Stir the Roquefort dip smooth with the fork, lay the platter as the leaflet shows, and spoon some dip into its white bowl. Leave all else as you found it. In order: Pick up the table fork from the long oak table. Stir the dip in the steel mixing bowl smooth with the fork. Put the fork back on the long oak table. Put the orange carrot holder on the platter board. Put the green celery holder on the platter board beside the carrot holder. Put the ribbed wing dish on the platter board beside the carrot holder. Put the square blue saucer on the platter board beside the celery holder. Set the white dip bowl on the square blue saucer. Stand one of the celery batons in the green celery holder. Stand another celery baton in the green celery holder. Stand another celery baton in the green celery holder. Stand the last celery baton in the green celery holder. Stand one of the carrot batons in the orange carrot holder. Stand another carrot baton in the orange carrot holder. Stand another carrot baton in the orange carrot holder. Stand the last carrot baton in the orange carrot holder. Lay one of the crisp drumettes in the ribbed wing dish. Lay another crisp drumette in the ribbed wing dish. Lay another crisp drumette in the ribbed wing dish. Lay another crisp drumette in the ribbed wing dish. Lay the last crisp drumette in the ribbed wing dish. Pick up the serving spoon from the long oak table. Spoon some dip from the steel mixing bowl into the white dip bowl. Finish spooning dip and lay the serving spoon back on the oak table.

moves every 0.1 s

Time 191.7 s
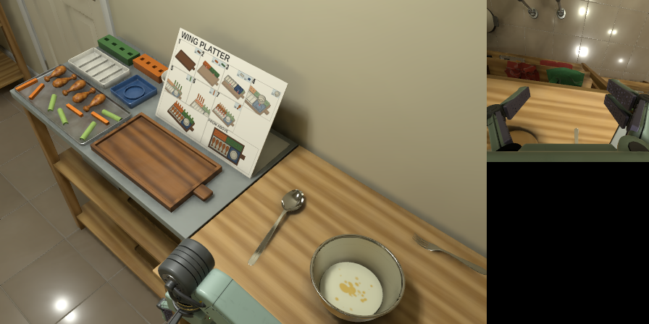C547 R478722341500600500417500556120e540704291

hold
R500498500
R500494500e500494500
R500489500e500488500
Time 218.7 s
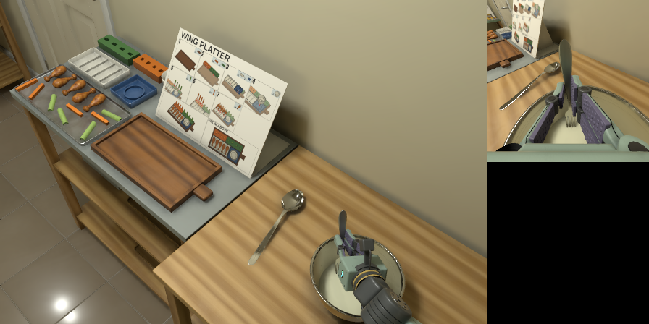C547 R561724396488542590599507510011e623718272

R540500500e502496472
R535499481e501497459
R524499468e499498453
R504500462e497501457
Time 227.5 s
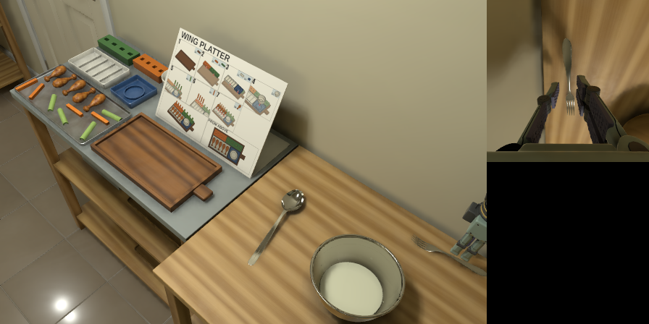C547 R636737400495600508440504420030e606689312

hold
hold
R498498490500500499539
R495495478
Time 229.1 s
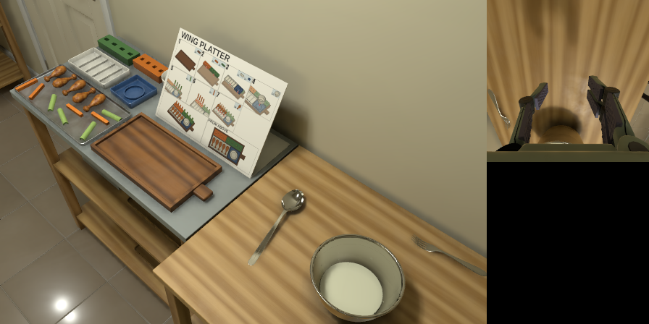C547 R618719319501600503435503424069e611673231

R487488442
R488489449498501501500e477503459
R491492463498501501500e484505472
R495495479
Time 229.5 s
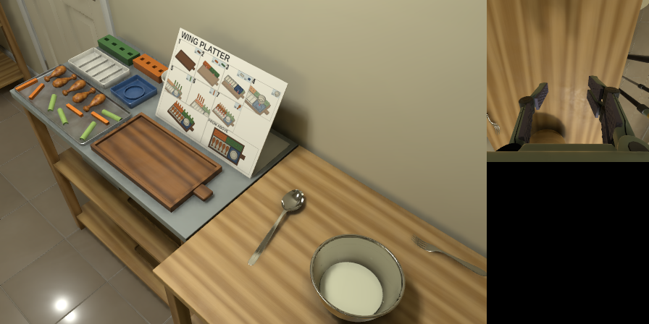C547 R614715300501600501433501426069e601674213

R498498490
hold
hold
hold
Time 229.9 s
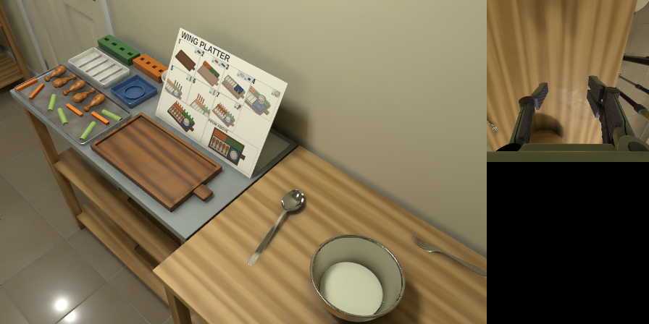C547 R614714299500600500433500426069e600674212

hold
B500502500
B500506500
B499509500
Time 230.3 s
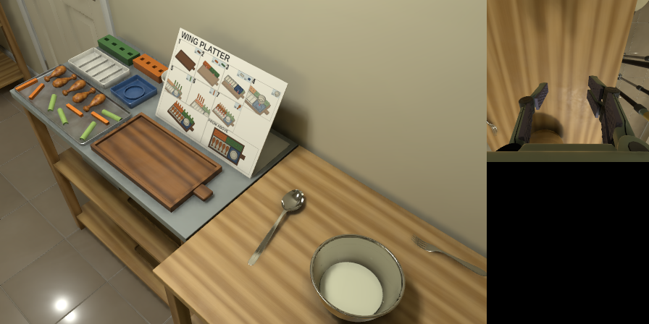C547 R613714300500600500433500426069e600674212

B499511500
B499514500
B499517500
B499519500
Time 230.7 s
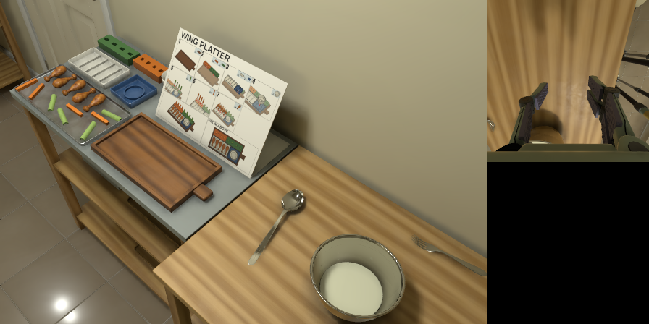C547 R608714304500600500433500426069e595674216

B499521500
B499524500
B499526500
B498529500
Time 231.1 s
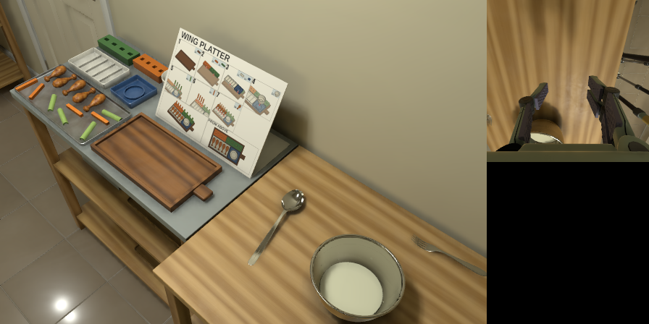C547 R600714310500600500433500426069e587674222

B498531500
B498533500
B498535500
B498537500
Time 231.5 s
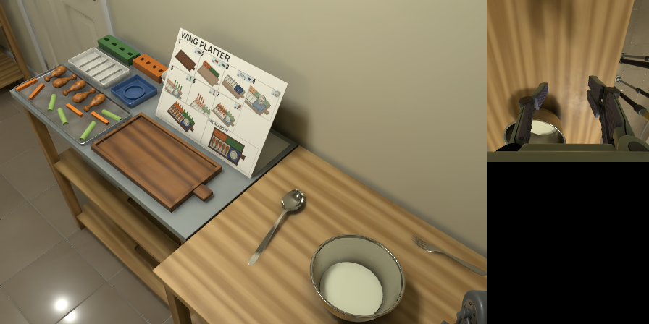C547 R588714319500600500433500426069e576674231

B498539500
B498540500
B498541500
B498542500
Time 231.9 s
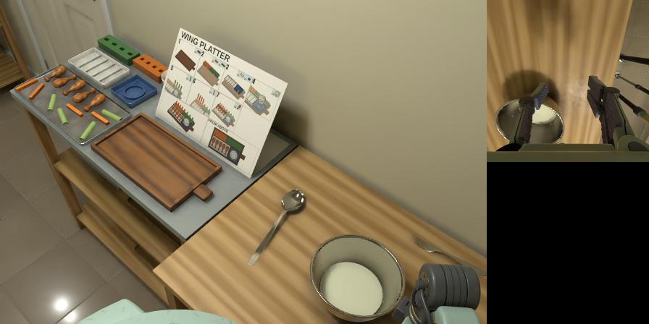C547 R575714330500600500433500426069e563674242

B497544500
B497545500
B497545501
B498546501
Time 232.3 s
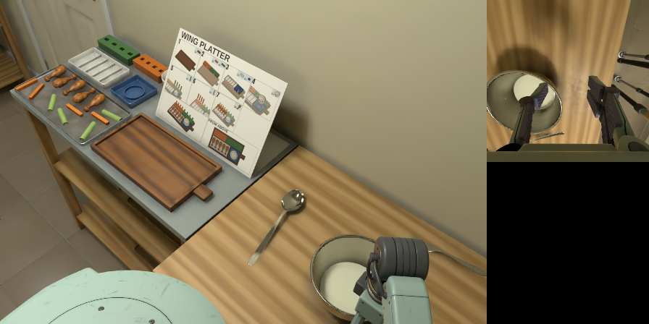C547 R559714342500600500433500425069e548674254

B498546500
B497546500
B497546500
B498546500
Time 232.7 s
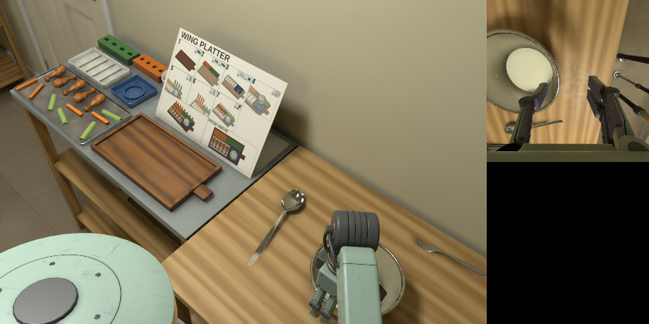C547 R544714355500600500433500425069e532674267

B498545500
B497545500
B497545500
B498543500
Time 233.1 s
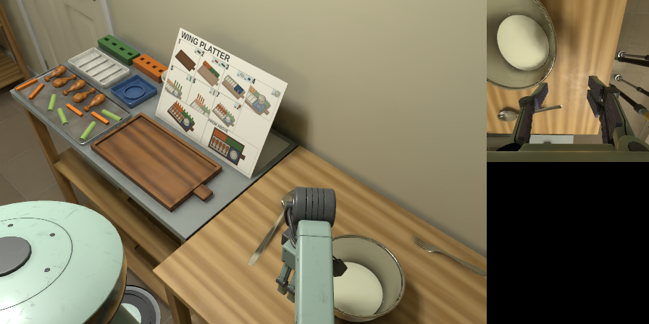C547 R528714367500600500433500425069e517674279

B498542500
B498541500
B497540500
B498539500
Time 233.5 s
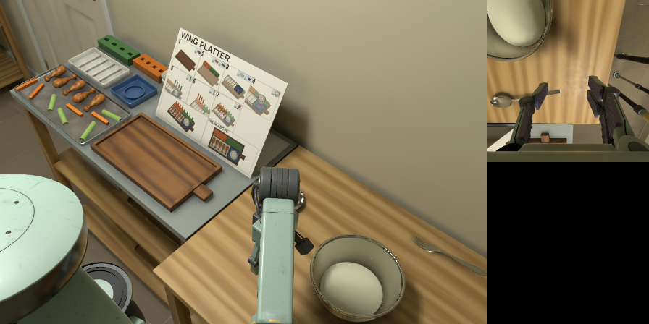C547 R515714378500600500433500425069e503674290

B498537500
B498535500
B498534500
B498532500
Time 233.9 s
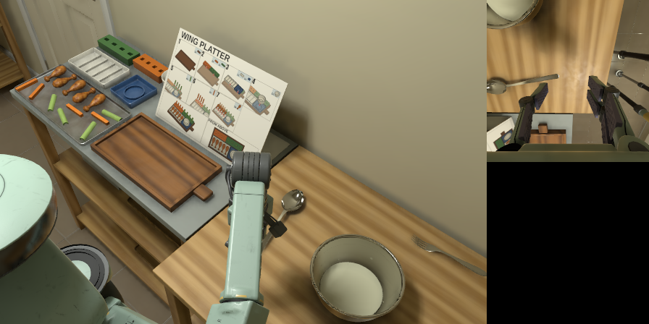C547 R503714388500600500433500425069e491674300

B498529500
B499527500
B499524500
B499522500
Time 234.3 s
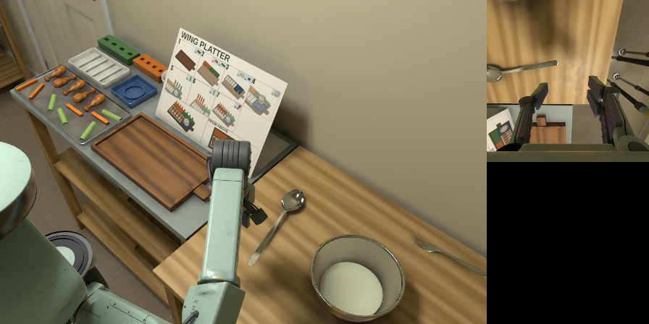C547 R494714395500600500433500425069e482674307

B499520500
B499518500
B499515500
B499512500
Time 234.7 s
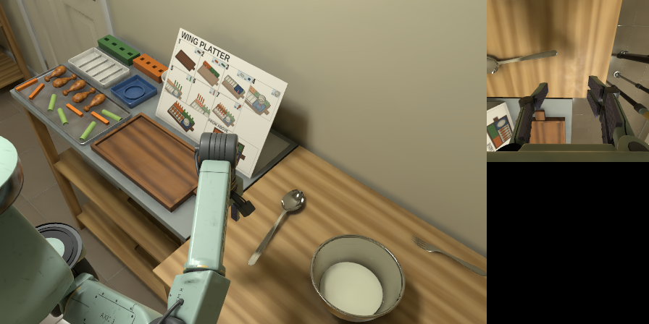C547 R489714399500600500433500425069e476674312

B499509500
B500506500
hold
B500501500
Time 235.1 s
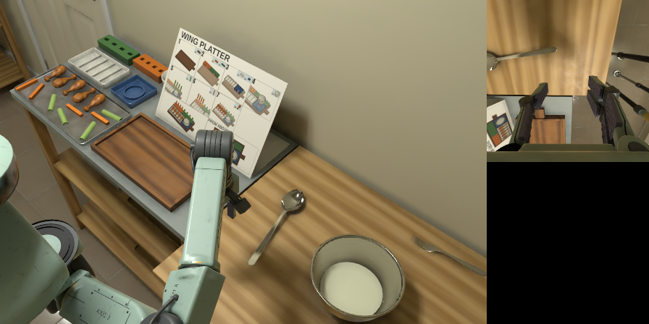C547 R487714401500600500433500425069e474674314

B500502500
B500505500
B501509500
B502512501
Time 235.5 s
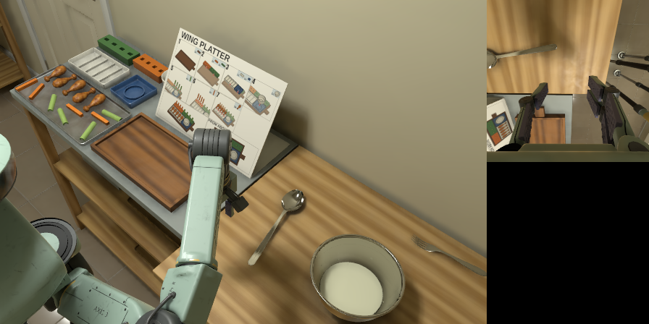C547 R485714403500600500433500425069e472674315

B502514501
B502516500
B503519500
B503522500
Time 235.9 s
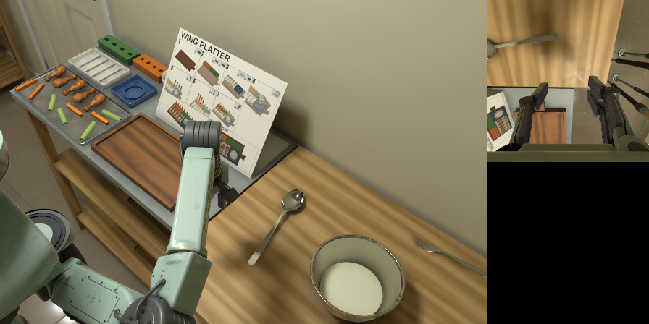C547 R480714409500600500434500425069e468674321

B503524500
B504527500
B504529500
B504531501
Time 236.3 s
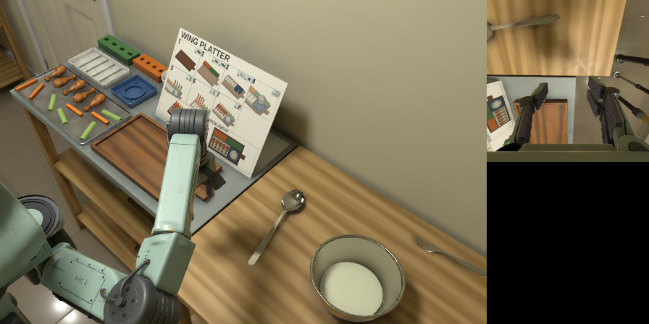C547 R473714418500600500434500425069e460674329

B505533501
B505535500
B505536500
B505539500
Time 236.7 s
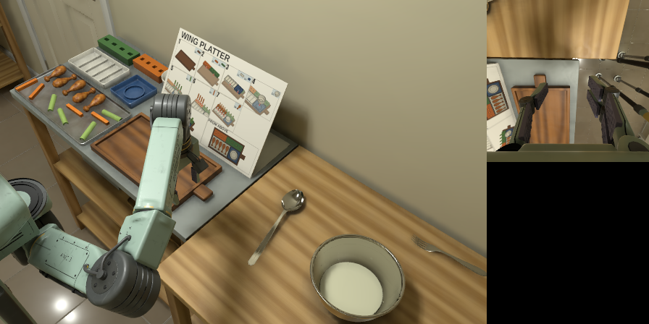C547 R463714430500600500434500425069e451674341

B506540501
B506541501
B506542500
B506544500
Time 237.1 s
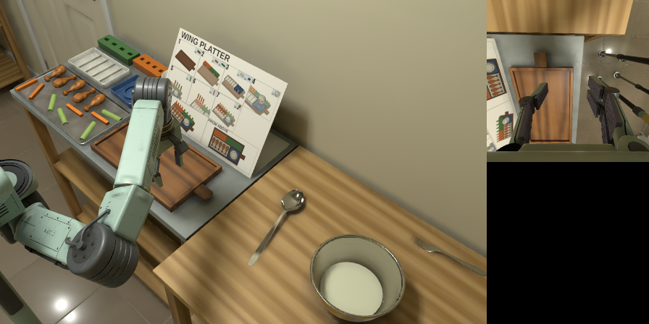C547 R451714444500600500434500425069e439674355

B506545501
B506545501
B507546500
B507546500
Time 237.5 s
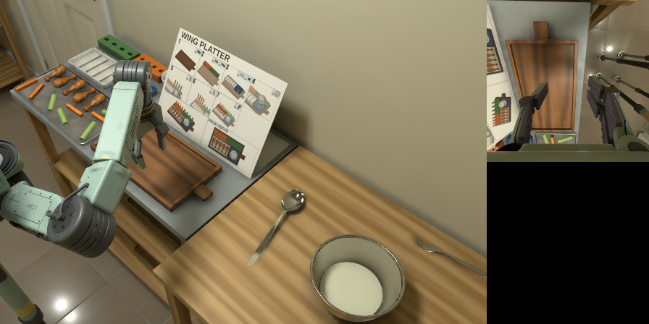C547 R438714459500600500434500425069e426674370

B507547500
B506546501
B506547501
B506546501
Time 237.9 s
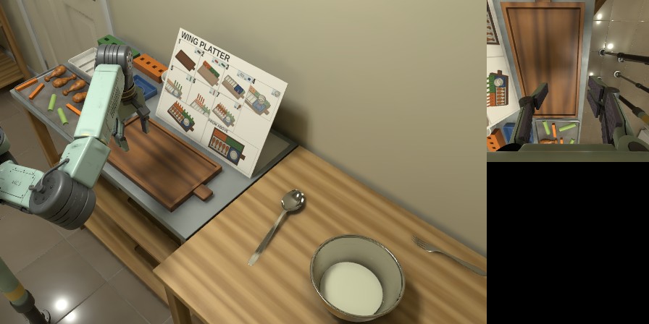C547 R424714474500600500434500425069e413674385

B507545500
B507545500
B506544500
B506543501
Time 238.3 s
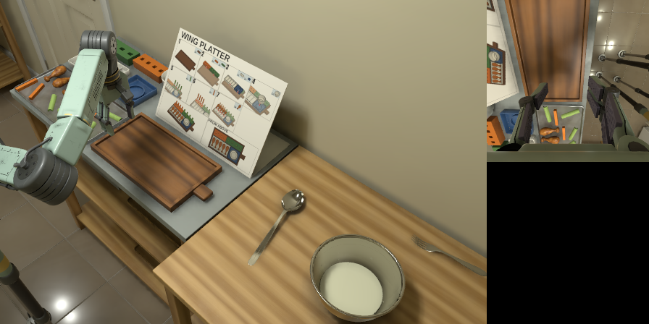C547 R412714489500600500434500425069e401674400

B506542501
B506541501
B505539500
B505537500
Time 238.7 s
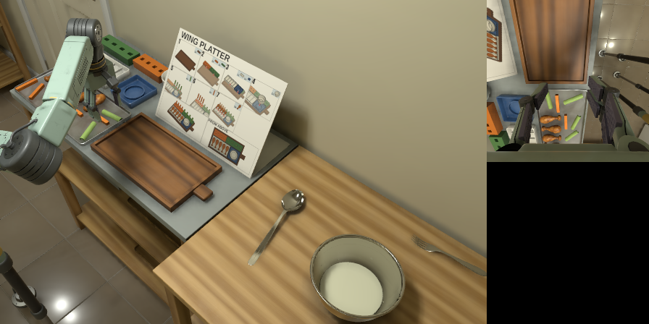C547 R400714503500600500434500425069e389674414

B505535500
B505533500
B504532500
B504530501
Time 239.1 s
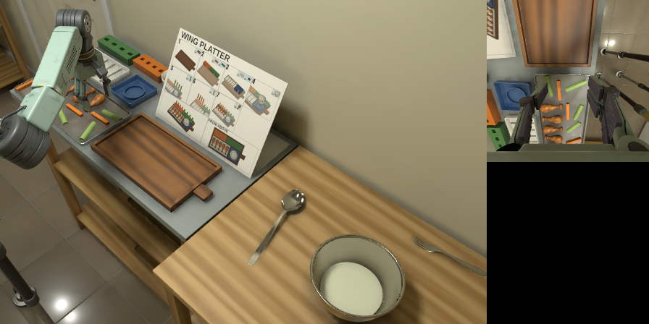C547 R391714514500600500434500425069e379674425

B504527501
B504524500
B503522500
B502520500
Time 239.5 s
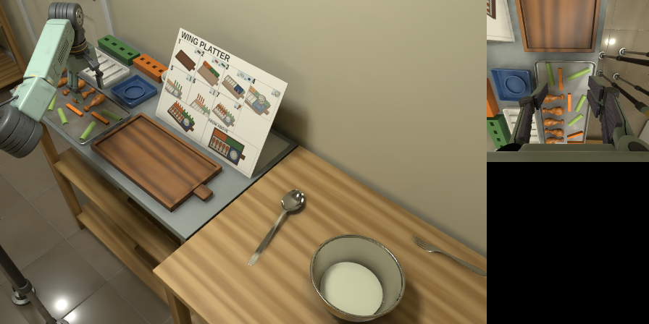C547 R384714522500600500434500425069e372674434

B502517500
B502514500
B502512500
B501509500
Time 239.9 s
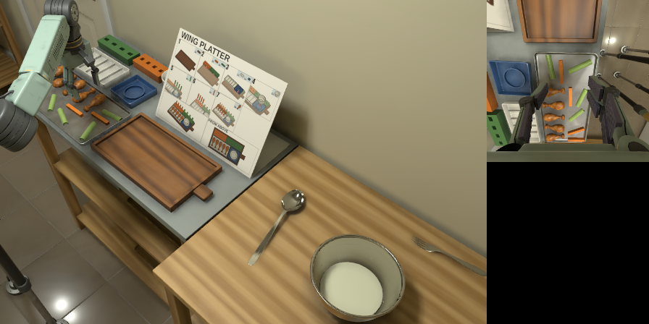C547 R380714526500600500434500425069e368674439

B501506500
hold
hold
hold
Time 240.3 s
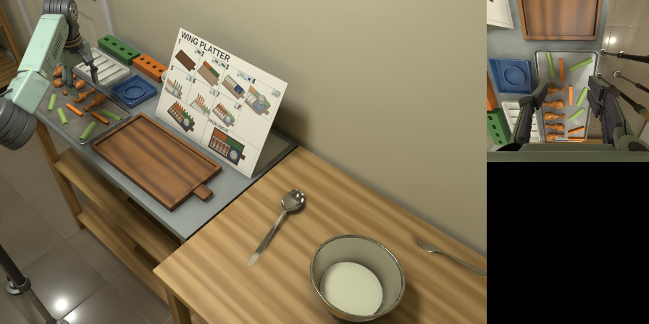C547 R380714527500600500434500425069e367674440

hold
hold
R504503508
R510506519
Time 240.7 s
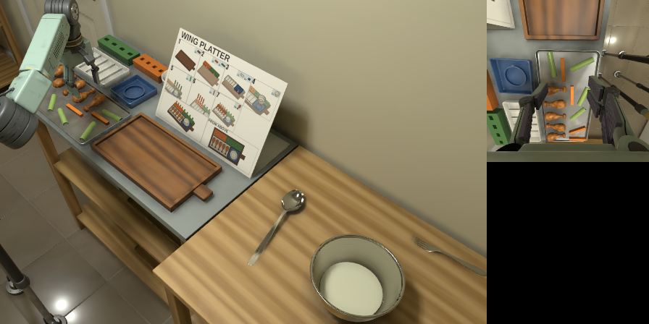C547 R381715529500600500434500425069e368674441

R518510534
R524513547500501500500
R528516553
R528516554e524506552
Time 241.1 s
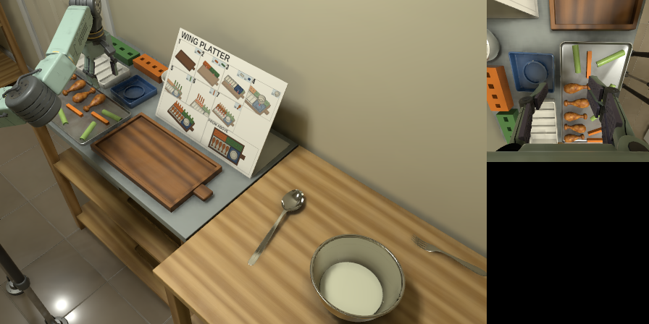C547 R391721549499600499434499425069e377673458

R528516554e521509553
R529516556501501499500e517510555
R529516555
R529516555501501498500
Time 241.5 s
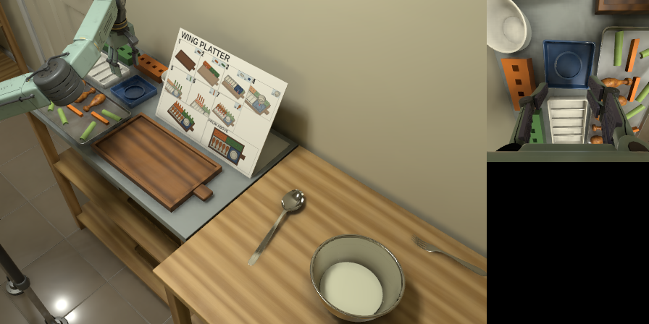C547 R403728572499600499433499426069e384677482

R527516553
R526516551501501499500
R522513542
R517510533
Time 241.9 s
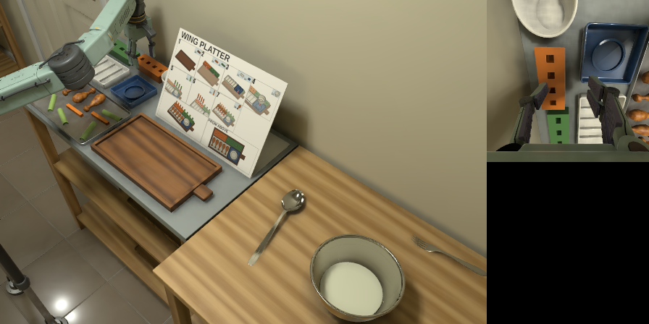C547 R413734592499600499432499427069e385682506

R512506522
R508504515
R505503508
R503502504
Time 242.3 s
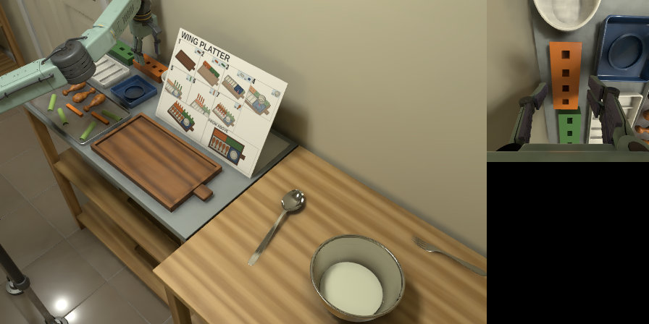C547 R416735598499600500432500427069e383685514

hold
hold
hold
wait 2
R500503501501500499500
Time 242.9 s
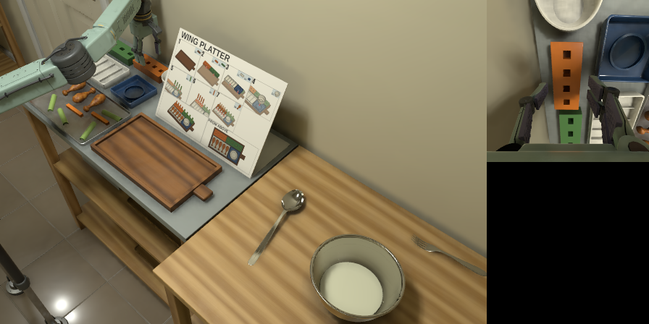C547 R416735598500600500432500427069e383685514

R500507501502501498500
R501514501502501498500
R501519501502500498500
R500521500
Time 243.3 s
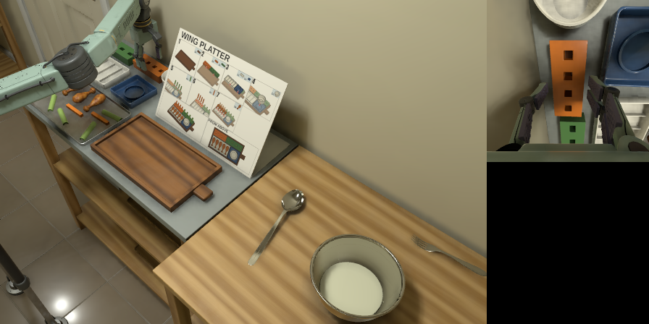C547 R416742598503600503432504427069e384687512

R500517500
R500512501
R500507500
R500503500
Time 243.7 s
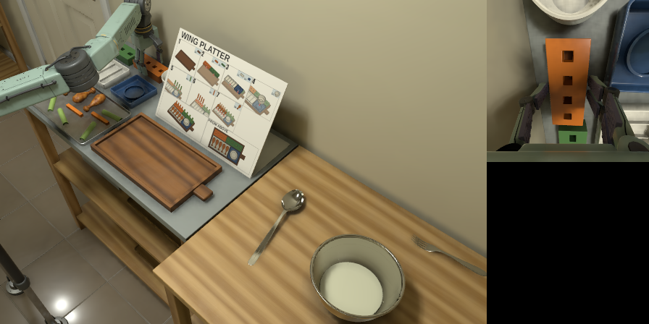C547 R416746598503600503432504427069e385689511

R500501500
hold
hold
R500500500500500500482
hold
